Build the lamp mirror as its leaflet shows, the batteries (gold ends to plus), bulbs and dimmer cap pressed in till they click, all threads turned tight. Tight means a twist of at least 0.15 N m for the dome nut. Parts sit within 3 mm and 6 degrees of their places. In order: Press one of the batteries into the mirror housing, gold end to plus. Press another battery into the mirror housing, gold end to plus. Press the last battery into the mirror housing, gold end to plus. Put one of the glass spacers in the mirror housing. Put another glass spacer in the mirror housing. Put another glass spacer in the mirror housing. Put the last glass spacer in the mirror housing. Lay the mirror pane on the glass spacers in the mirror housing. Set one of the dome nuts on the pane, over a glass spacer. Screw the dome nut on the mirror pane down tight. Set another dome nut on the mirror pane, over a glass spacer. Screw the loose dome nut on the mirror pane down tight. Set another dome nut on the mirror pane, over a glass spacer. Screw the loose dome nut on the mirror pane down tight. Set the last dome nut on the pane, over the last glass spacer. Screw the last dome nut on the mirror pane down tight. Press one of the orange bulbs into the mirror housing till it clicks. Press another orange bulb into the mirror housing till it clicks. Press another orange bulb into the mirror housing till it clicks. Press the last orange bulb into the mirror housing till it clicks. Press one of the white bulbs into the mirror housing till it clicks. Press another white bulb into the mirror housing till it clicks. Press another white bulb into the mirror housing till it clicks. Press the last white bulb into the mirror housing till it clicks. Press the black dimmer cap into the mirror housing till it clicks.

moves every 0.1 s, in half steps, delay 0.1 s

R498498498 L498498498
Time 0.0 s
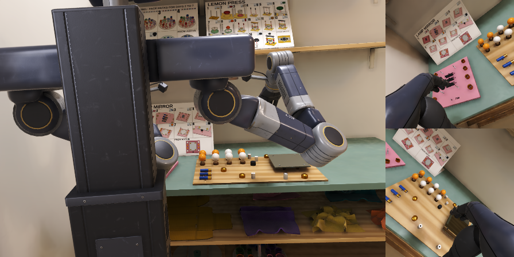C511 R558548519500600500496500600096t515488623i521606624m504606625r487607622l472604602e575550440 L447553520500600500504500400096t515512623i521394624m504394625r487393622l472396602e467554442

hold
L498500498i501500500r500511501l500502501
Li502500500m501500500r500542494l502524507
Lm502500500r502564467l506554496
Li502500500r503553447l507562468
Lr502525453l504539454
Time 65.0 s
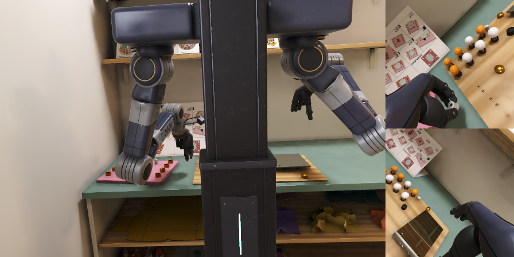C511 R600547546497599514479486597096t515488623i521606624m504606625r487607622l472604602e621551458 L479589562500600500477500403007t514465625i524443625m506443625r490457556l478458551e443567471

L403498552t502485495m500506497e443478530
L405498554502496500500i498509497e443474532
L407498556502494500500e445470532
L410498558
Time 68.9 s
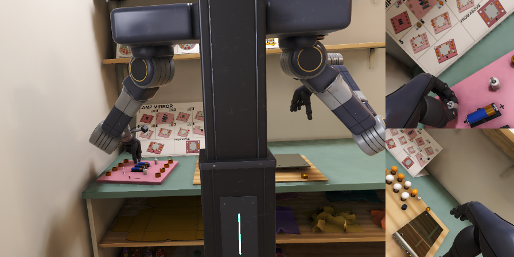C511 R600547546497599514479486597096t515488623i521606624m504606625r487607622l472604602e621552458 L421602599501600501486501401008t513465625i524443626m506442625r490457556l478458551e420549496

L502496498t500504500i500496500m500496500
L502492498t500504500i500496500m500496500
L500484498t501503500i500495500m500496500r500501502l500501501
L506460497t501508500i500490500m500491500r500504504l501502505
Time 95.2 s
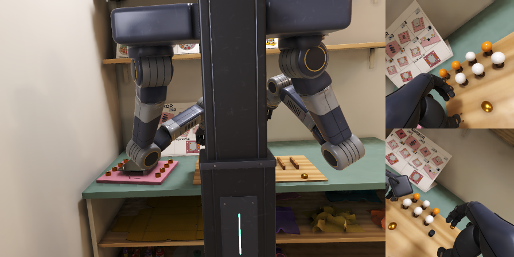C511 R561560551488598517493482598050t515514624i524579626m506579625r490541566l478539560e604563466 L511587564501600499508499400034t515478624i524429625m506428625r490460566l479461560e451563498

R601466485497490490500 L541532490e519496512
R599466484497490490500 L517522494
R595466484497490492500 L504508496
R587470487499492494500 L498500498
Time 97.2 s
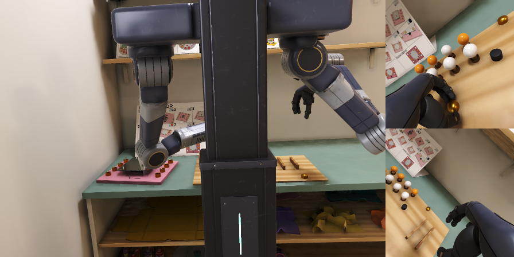C511 R600547546497599514480486597050t515514624i524579626m506579625r490541566l478539560e622550457 L522605562500600500510500401024t515473624i524434625m506435625r490460566l479461560e455565498

Lt500495500i500504500m500505500
Lt500500499m500501500
Lt500500499i500504500
L498498498t500494499i500501500m500503499
L498494498t501487497i499502499m500506498r500499498l500500498
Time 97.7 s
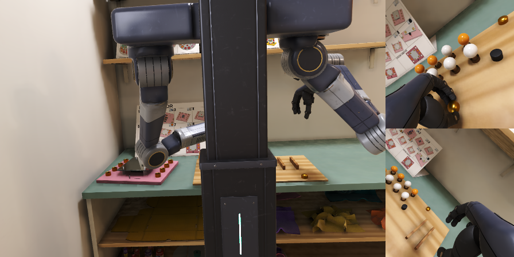C511 R600548546497599514480486597050t515514624i524579626m506579625r490541566l478539560e622550457 L522605562500600500510500401021t515473624i524437625m506438626r490460566l479461560e455564498

L498482498t502481495i499505498m499508497r500500497
L496468498i499507497m499509496l501500497
L488448501502498500500t501485496r500500497l501499497e494490519
L473434509500496500500r500500497
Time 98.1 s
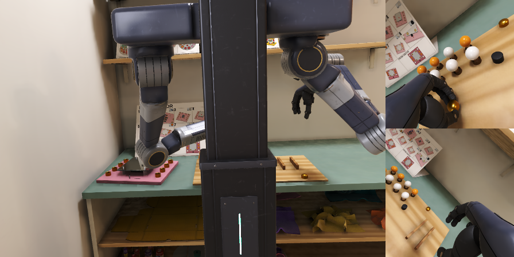C511 R600548546497599514480486597050t515514624i524579626m506579625r490541566l478539560e622550457 L522602562500600500510500401017t516469624i524437625m506438626r490460564l479461558e455564499

L442442520500490500500r500500497l500500498
L415462531500486500500r500500497l500500498
L399482537500486500500
L395494537500486500500r500499497l500499498e469504473
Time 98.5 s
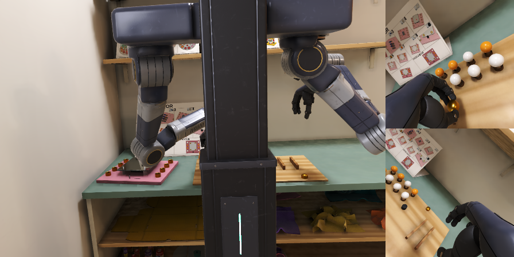C511 R601548546497599514480486597050t515514624i524579626m506579625r490541566l478539560e622550457 L510590566500600500517500402016t516469624i524437625m506439625r490460560l479460555e451563499

L395498537500484500500e470500479
L395498539500484500500e474498483
L395498539500484500500r499499498l500499498e476498486
L395498537500484502500e477496492
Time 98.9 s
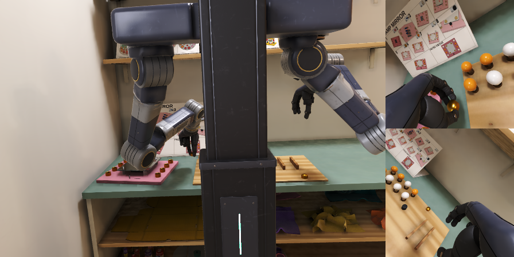C511 R600547546497599514480486597050t515514624i524579626m506579625r490541566l478539560e622550457 L487590575500600500528500404016t516469624i524437625m506439625r491459558l479459553e445564493

L395500537500484502500e476492497
L397500537502484500500t500485496r500498499e474490501
L395498537502484500500
L395498537500486500500
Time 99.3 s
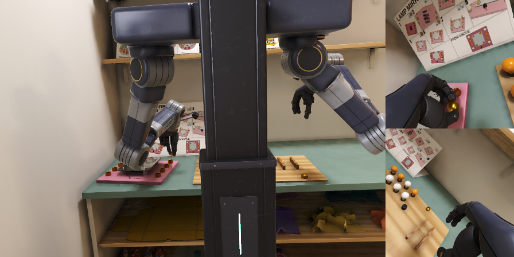C511 R600548546497599514480486597050t515514624i524579626m506579625r490541566l478539560e622550457 L462590584500600500541500409016t515469624i524437625m506439625r490458556l478458551e438562493

L397498537500486500500
L397498537500484500500e470478519
L397498537502484502500e468474523
L399498537502484502500
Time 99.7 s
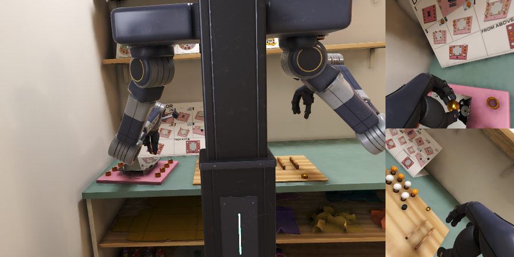C511 R600547546497599514480486597050t515514624i524579626m506579625r490541566l478539560e622550457 L439590593500600500551499414016t515469624i524437625m506439625r490457556l478458551e432557497

L415498531500490500500
L434496523500496500500
L463496512
hold
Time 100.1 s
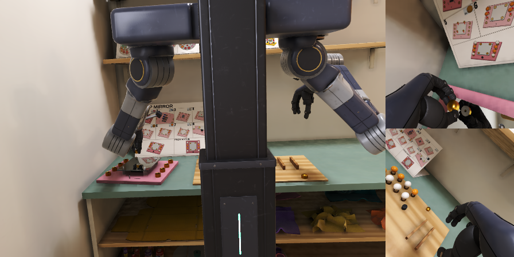C511 R600547546497599514480486597050t515514624i524579626m506579625r490541566l478539560e622550457 L422590599500600499557499418016t515469624i524437625m506439625r490457556l478458551e429553500

L500498498
hold
hold
hold
L502500498
